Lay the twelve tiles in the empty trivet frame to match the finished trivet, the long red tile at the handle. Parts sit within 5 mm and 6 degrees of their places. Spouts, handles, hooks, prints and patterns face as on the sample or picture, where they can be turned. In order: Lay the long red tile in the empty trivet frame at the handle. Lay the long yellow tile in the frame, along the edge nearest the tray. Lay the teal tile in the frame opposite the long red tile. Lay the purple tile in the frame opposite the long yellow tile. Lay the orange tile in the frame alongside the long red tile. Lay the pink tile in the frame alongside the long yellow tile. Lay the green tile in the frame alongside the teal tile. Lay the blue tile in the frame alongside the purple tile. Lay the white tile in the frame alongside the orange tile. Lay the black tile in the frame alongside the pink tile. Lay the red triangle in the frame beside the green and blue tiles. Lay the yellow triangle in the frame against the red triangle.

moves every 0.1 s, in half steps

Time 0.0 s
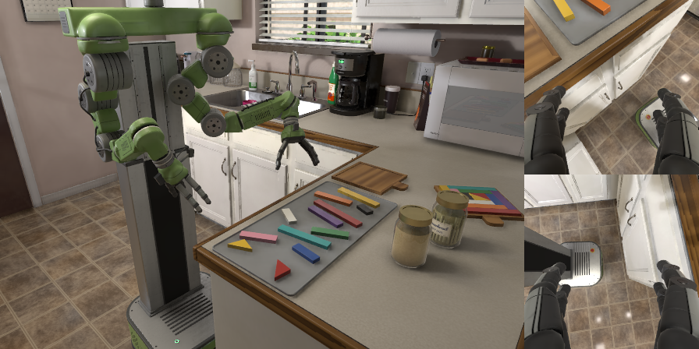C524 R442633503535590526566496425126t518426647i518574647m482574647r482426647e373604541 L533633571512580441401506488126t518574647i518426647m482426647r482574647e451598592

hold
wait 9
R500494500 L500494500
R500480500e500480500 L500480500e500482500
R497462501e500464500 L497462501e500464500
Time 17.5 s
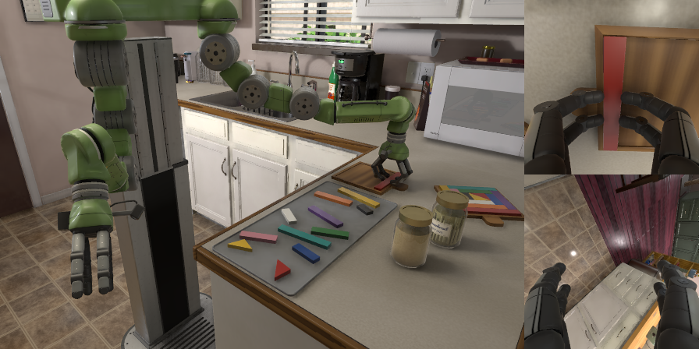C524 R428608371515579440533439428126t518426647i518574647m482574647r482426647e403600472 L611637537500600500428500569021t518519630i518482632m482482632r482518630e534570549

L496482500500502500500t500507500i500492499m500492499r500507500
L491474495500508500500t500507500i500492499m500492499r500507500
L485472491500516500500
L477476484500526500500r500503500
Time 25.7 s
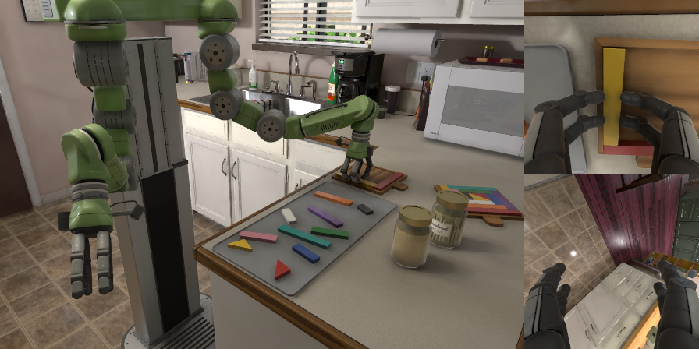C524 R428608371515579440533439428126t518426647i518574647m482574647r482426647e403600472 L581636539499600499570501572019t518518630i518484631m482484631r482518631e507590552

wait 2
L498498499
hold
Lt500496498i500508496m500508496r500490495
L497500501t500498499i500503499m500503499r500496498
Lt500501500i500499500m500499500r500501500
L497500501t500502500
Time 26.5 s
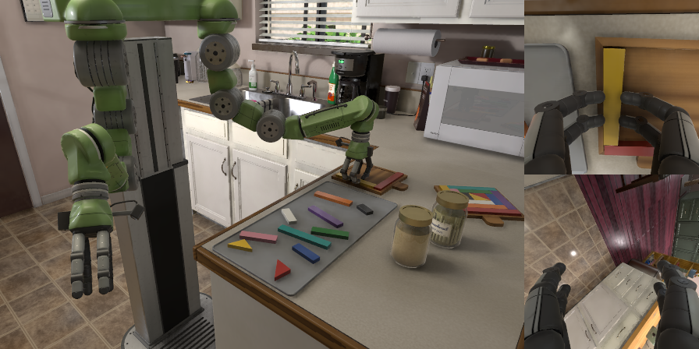C524 R428608371515579440533439428126t518426647i518574647m482574647r482426647e403600472 L581636539500600500570501572019t518518630i518484631m482484631r482518631e507590552

Lt500503500i500497500m500497500r500502500
L497492501t500503500i500497500m500497500r500503500
L497484498t500505500i500493500m500493500r500506500
L486476484t500506501i500491500m500492500r500507500
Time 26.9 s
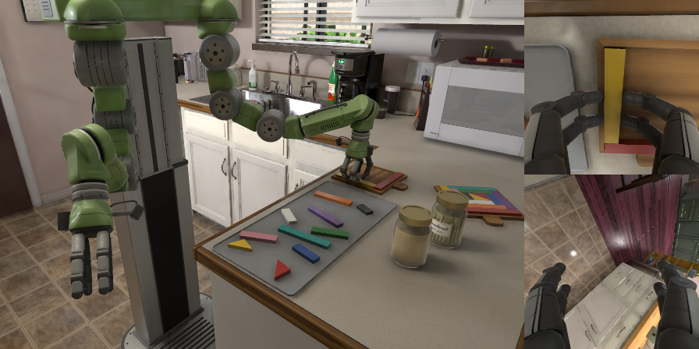C524 R428608371515579440533439428126t518426647i518574647m482574647r482426647e403600472 L581635539500600499570501572026t518522630i518480631m482480631r482521631e507589552

L476472466500498500500t500505501
L461472441500496500500t500502500
L450476422500496500500i500499499m500498499
L443484413500496500500
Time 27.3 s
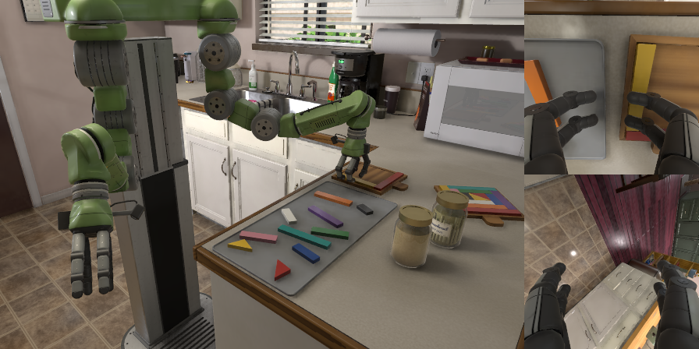C524 R428608371515579440533439428126t518426647i518574647m482574647r482426647e403600472 L574630528500600500568500573038t518527631i518473631m482474631r482526631e502587548

L441488412500496500500
L441492412499496502500
L443492413499496502500
L443494413499496502500
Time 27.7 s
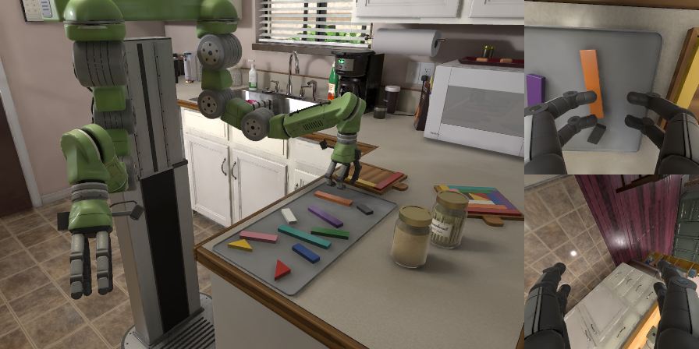C524 R428608371515579440533439428126t518426647i518574647m482574647r482426647e403600472 L562628509500600500566500575037t518527631i518473630m482473630r482527631e496586543

L443496413499496502500
L443498413499496502500
L443498413500496500500
L443500413498496499500
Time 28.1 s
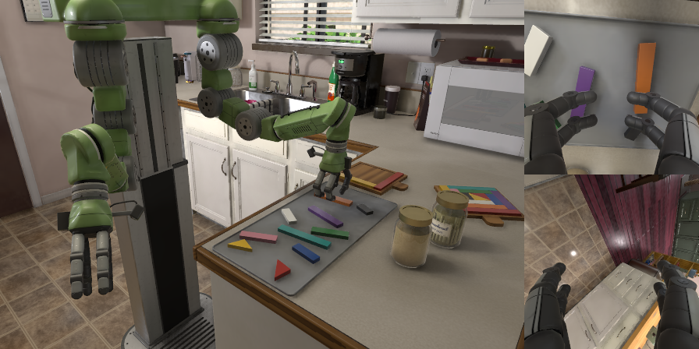C524 R428608371515579440533439428126t518426647i518574647m482574647r482426647e403600472 L550628490500600501563499577037t518527631i518473630m482473630r482527631e492584537

L443500413497496501500
L443502413499496502500
L443502413499496502500
L445504414497496501500
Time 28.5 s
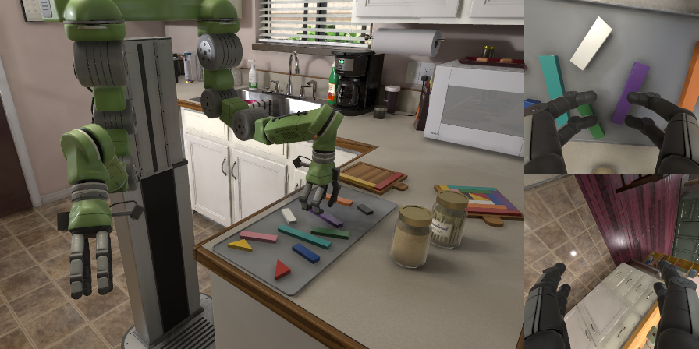C524 R428608371515579440533439428126t518426647i518574647m482574647r482426647e403600472 L538628472500600501561499579037t518527631i518473630m482473630r482527631e490581529

L447506415497496501500
L453508428
L462508444498498499500
L475508464498498499500
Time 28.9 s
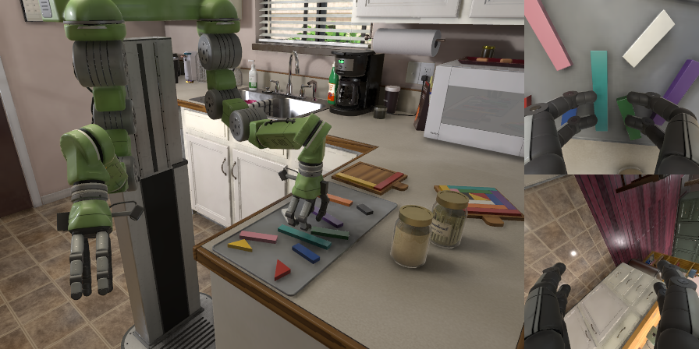C524 R428608371515579440533439428126t518426647i518574647m482574647r482426647e403600472 L529630456500600501559499581037t518527631i518473630m482473630r482527631e488580521

L485508482
L494506494
hold
hold
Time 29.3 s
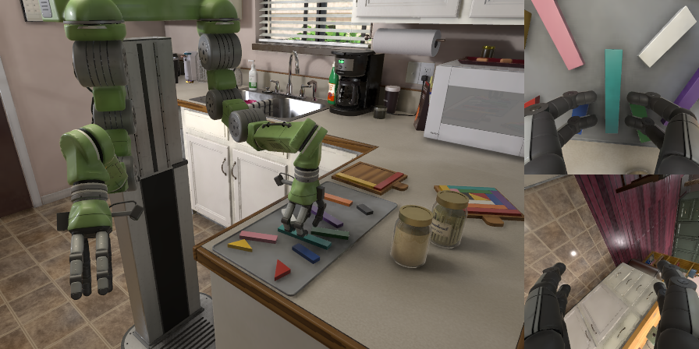C524 R428608371515579440533439428126t518426647i518574647m482574647r482426647e403600472 L527631453500600500559500581037t518527631i518473630m482473630r482527631e488580519

hold
hold
hold
L500498504
L501498506
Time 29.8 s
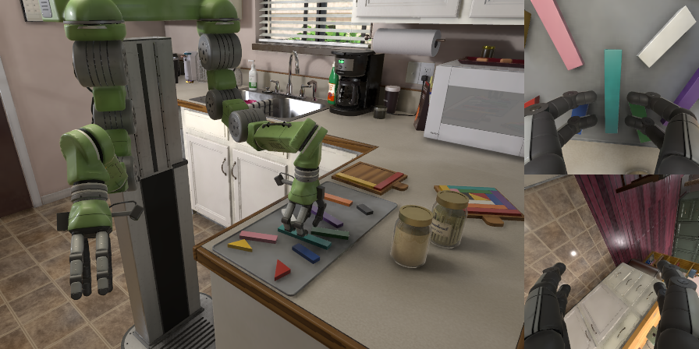C524 R428608371515579440533439428126t518426647i518574647m482574647r482426647e403600472 L527631453500600500559500581037t518527631i518473630m482473630r482527631e488580519

hold
hold
hold
L498514503500498500500t500494500i500505500m500505500r500495500
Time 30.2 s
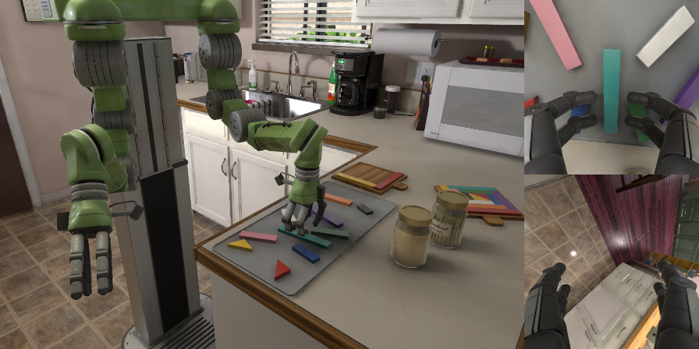C524 R428608371515579440533439428126t518426647i518574647m482574647r482426647e403600472 L527632453500600500559500581037t518526631i518473630m482473630r482526631e488580519

L496530502
L498532503i500505500m500505500r500495500
L499522502t500498500i500505500m500505500r500495500
L501512503i500505500m500505500r500495500
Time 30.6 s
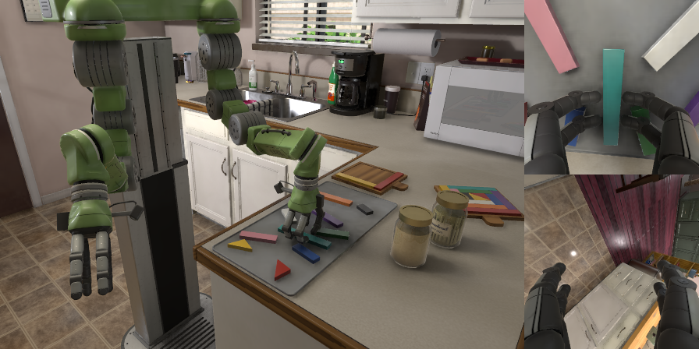C524 R428608371515579440533439428126t518426647i518574647m482574647r482426647e403600472 L527638453500600500558500581025t518520631i518480630m482479630r482520631e488582520

Lt500498500i500505500m500505500r500495500
Lt500497500i500505500m500505500r500495500
Lt500496500i500505500m500505500r500499500
L498500503t500496500i500499500m500499500
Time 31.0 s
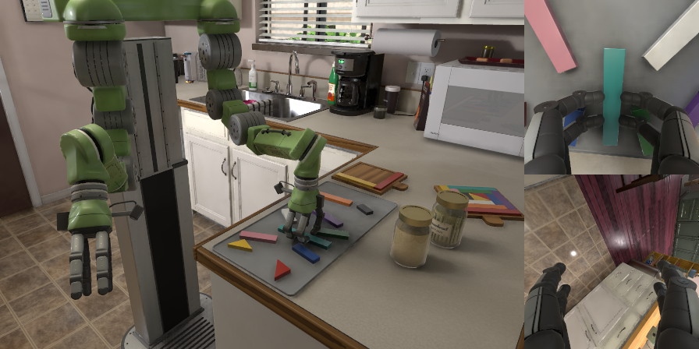C524 R428608371515579440533439428126t518426647i518574647m482574647r482426647e403600472 L527637453500600500558500581019t518518631i518483631m482483631r482518632e488582520

Lt500500498i500503498m500503498r500496497
Lt500498498i500506497m500506497r500493497
hold
Lt500498499i500507497r500493497
L501494503t500497499m500507497r500492497
L501484506t500496498i500508496m500508496r500491496
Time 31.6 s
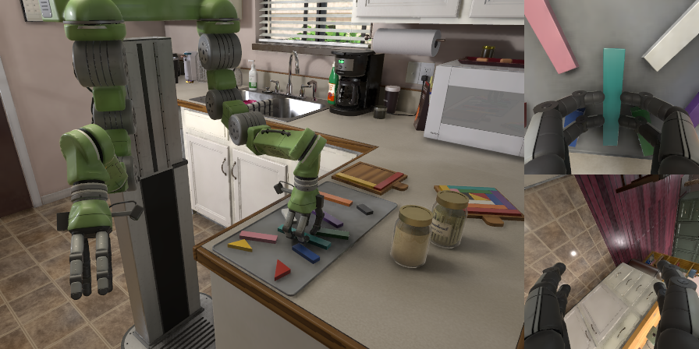C524 R428608371515579440533439428126t518426647i518574647m482574647r482426647e403600472 L527637453500600500558500581019t518518630i518483631m482483631r482517631e488582520

L507470516500496500500i500509496m500509496r500490496
L515462533500488500500t500495497i500510495m500509495r500489494
L529464560500478500500m500510495r500488494
L542472585500470500500t500494497i500511495
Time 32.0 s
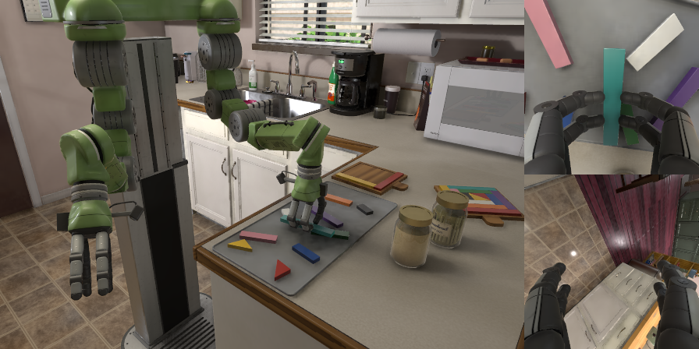C524 R428608371515579440533439428126t518426647i518574647m482574647r482426647e403600472 L530631459500600500551500586019t518518631i518483630m482483630r482518631e488580524

L549480599500466500500
L551486600500466500500
L549490599502466501500
L549490599502464501500
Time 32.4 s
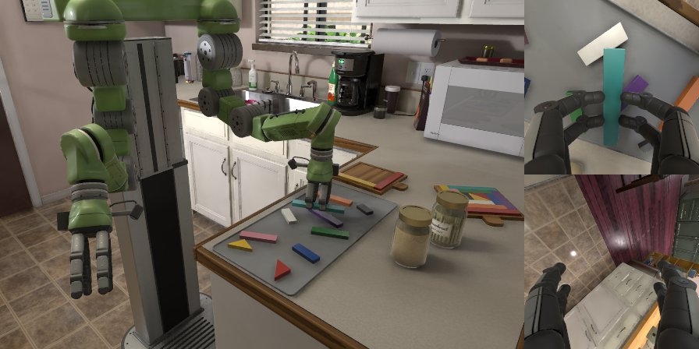C524 R428608371515579440533439428126t518426647i518574647m482574647r482426647e403600472 L541628480500600500529500596019t518518631i518484631m482483630r482518631e488580535

L549492599500464500500
L549494599501466498500
L549496599503466499500
L549496599502464501500
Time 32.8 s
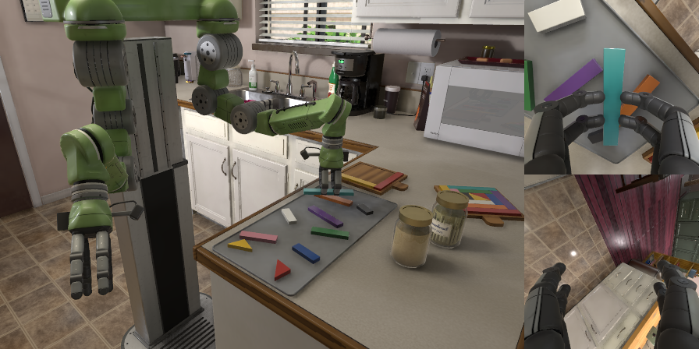C524 R428608371515579440533439428126t518426647i518574647m482574647r482426647e403600472 L551627500500600500503500600019t518518631i518484631m482483630r482518631e489580543

L549498599500464500500
L548498598501466498500
L548498598501466498500
L549500596503466499500
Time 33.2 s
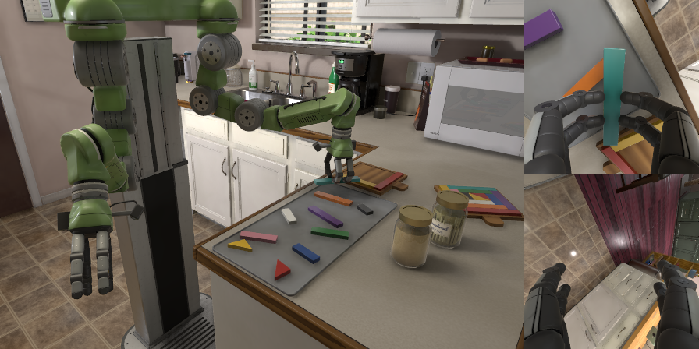C524 R428608371515579440533439428126t518426647i518574647m482574647r482426647e403600472 L562627520500600499478501597019t518518631i518484631m482483630r482518631e491579548

L549500599503464499500
L549502599501464498500
L548502598501466498500
L548504598501466498500
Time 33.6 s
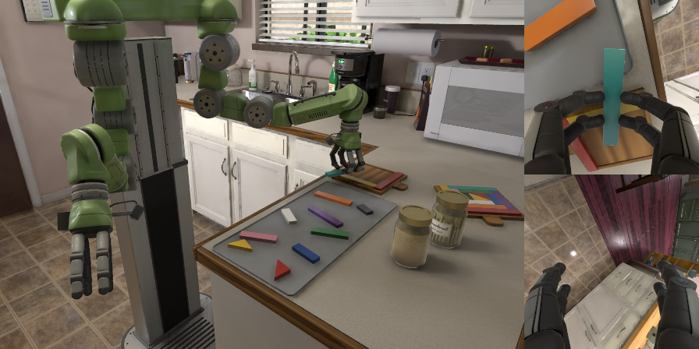C524 R428608371515579440533439428126t518426647i518574647m482574647r482426647e403600472 L573627541500600500454500589019t518518631i518484631m482483630r482518631e498578553

L548506598501466498500
L548508593501466498500
L541508582501470498500
L531510564501476498500
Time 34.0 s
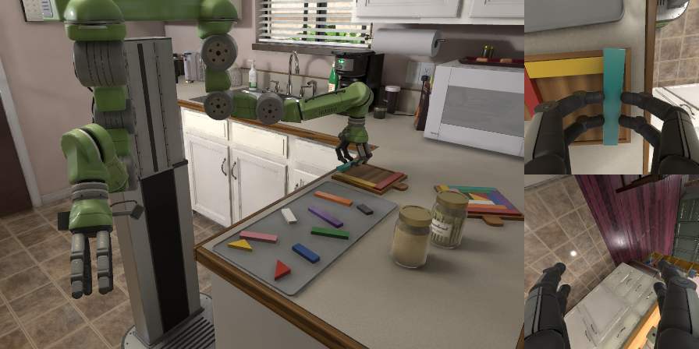C524 R428608371515579440533439428126t518426647i518574647m482574647r482426647e403600472 L583629560500600500434500575019t518518631i518484631m482483630r482518631e506576559

L520510540501484498500
L510508522501492498500
L504504509
hold
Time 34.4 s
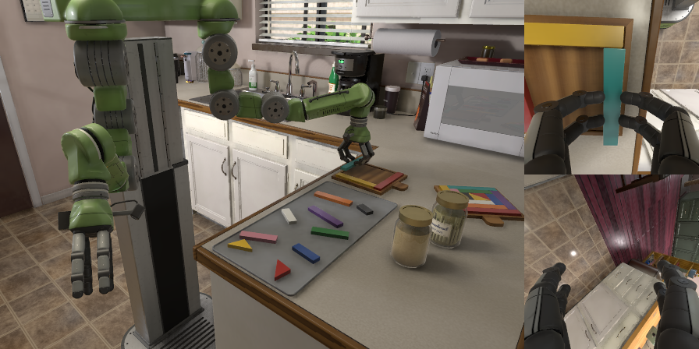C524 R428608371515579440533439428126t518426647i518574647m482574647r482426647e403600472 L586631566500600500428500569019t518518631i518484631m482483630r482518631e509576562

hold
hold
hold
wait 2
L497498498
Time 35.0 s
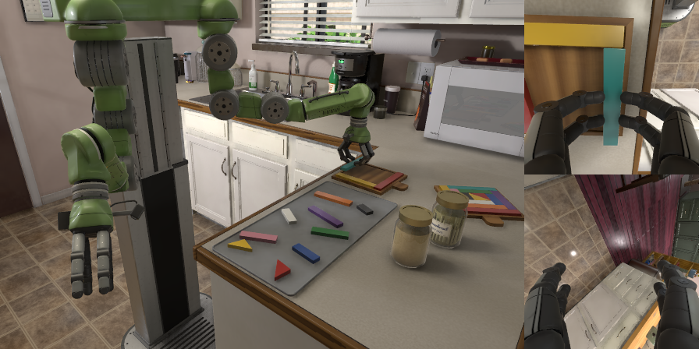C524 R428608371515579440533439428126t518426647i518574647m482574647r482426647e403600472 L586632566500600500428500570019t518518631i518484631m482483630r482518631e509576562

hold
hold
hold
L497502501
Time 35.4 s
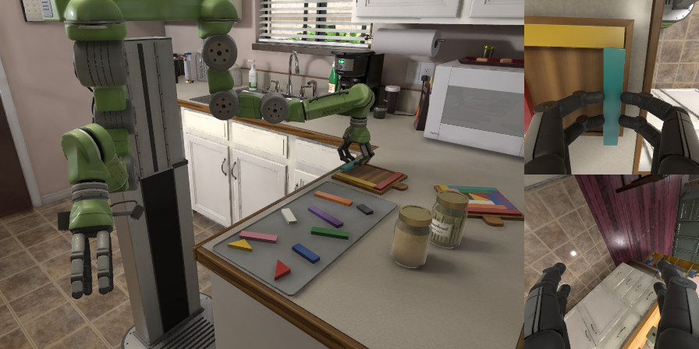C524 R428608371515579440533439428126t518426647i518574647m482574647r482426647e403600472 L586632566500600500428500570019t518518631i518484631m482483630r482518631e509576561

L497508501503498499500
L497512501
L497512501501500498500
L497508501
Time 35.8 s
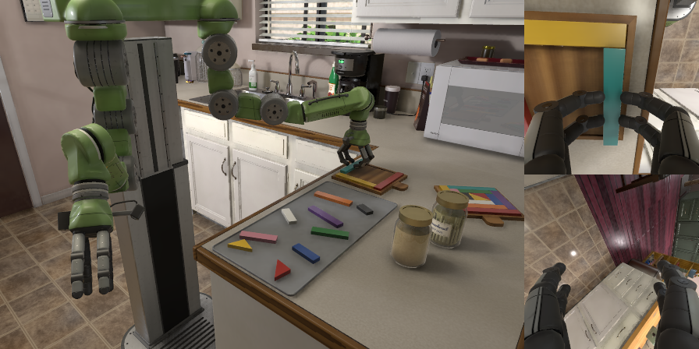C524 R428608371515579440533439428126t518426647i518574647m482574647r482426647e403600472 L586634566501600501428500569019t518518631i518484631m482483630r482518631e509578561

L496504500
L496504500
L497510501499500502500
hold
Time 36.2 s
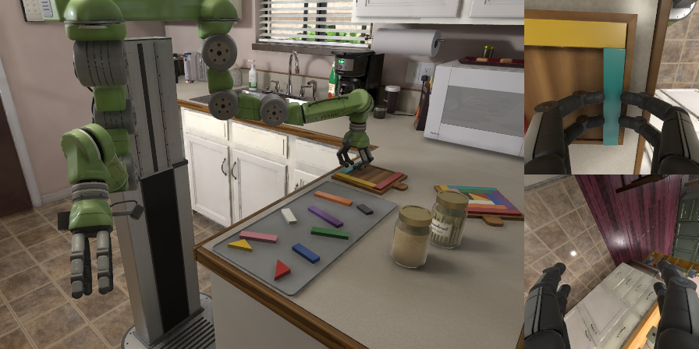C524 R428608371515579440533439428126t518426647i518574647m482574647r482426647e403600472 L586636566500600501428499569019t518518631i518484631m482483630r482518631e508578561

L498500503497500501500
hold
hold
hold
L497500501t500497498i500506497m500505497r500493497
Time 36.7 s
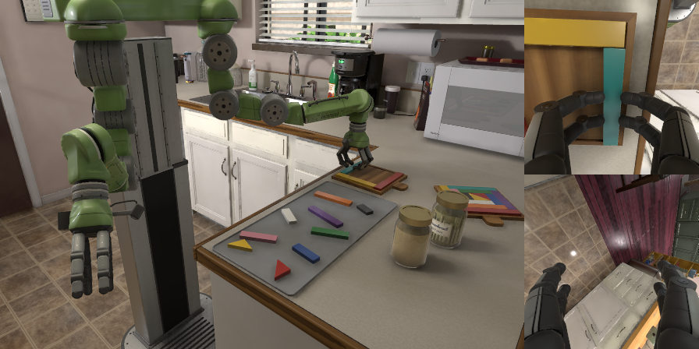C524 R428608371515579440533439428126t518426647i518574647m482574647r482426647e403600472 L586636566500600500428500569019t518518631i518484631m482483630r482518631e509578562

L497502501t500499500i500501500m500501500r500499500
Lt500501500i500499500m500499500r500501500
L497498501t500502500i500498500m500498500r500502500
L497492501t500503500i500497500m500497500r500503500
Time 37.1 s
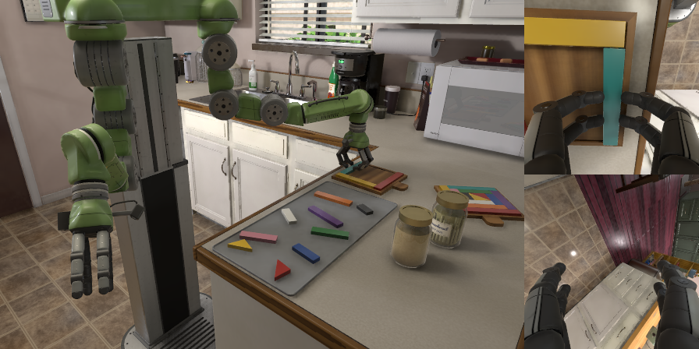C524 R428608371515579440533439428126t518426647i518574647m482574647r482426647e403600472 L585636566500600500428500569021t518519631i518482631m482482631r482519631e509578562

L495482497500502500500t500506500i500493500m500494500r500506500
L491476485500508500500t500507501i500491500m500492500r500508500
L484474469500518500500t500505500
L476476452500528500500
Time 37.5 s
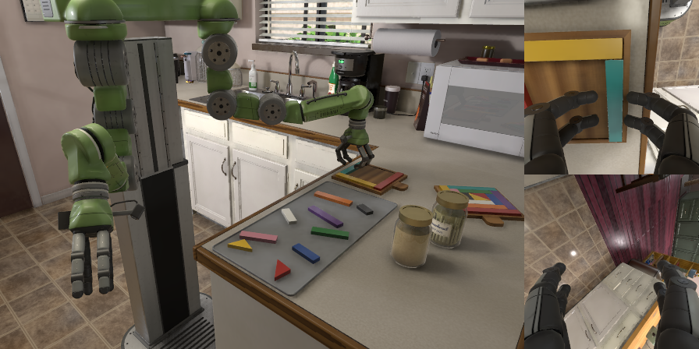C524 R428608371515579440533439428126t518426647i518574647m482574647r482426647e403600472 L583632562500600500434500575036t518526631i518474631m482474631r482526631e507577560

L469480441500536500500m500498500
L467484435500538500500
L467488432499540502500
L468492433499540502500
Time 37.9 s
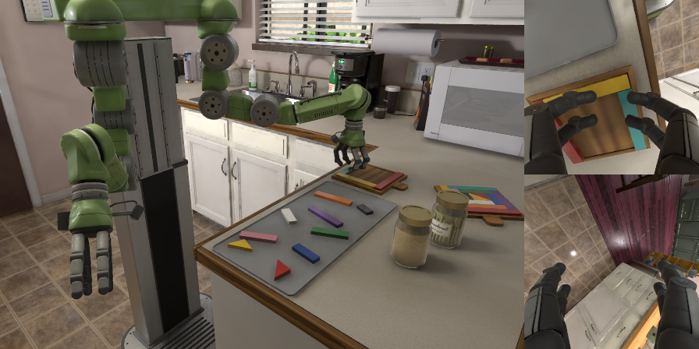C524 R428608371515579440533439428126t518426647i518574647m482574647r482426647e403600472 L577629548500600500458500591038t518527631i518473631m482473631r482527631e501578556

L467494435499538502500
L467494435500538500500
L467494435500538500500
L468494433500540500500
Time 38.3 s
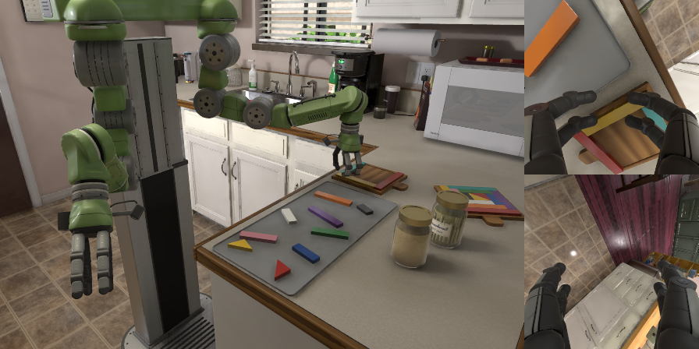C524 R428608371515579440533439428126t518426647i518574647m482574647r482426647e403600472 L570628534500600501485499599038t518527631i518473631m482473631r482527631e497578552

L467496435499540502500
L467498435499540502500
L469498436499538502500
Re500498500 L470500434499538502500e493510481
